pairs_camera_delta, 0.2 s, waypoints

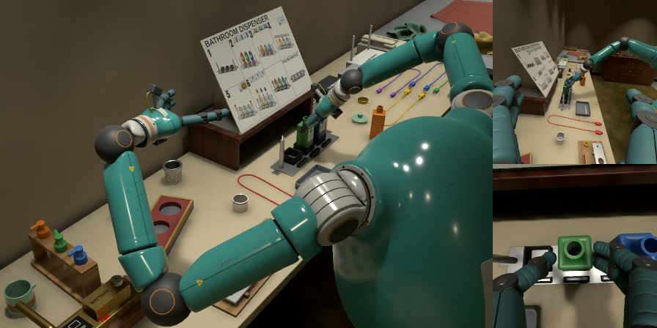R 198 -124 1791, -47 50 73, 59 -44 68, 46, tips 0 -32 145, 12 31 146, -12 31 147. L -110 -126 1202, 58 -38 72, 82 27 -51, 126, tips 0 75 145, 12 -74 147, -12 -74 147. Base. Camera 969, 0 -84 -54

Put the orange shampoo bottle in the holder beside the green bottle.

R: position x=+13 y=-15 z=-21 grip=+1 thumb thumb_x=+0 thumb_y=-1 thumb_z=+0 index index_x=+0 index_y=+1 index_z=+0 middle middle_x=+0 middle_y=+1 middle_z=+0 | base forward=+0 left=+0 turn_left=+0.0
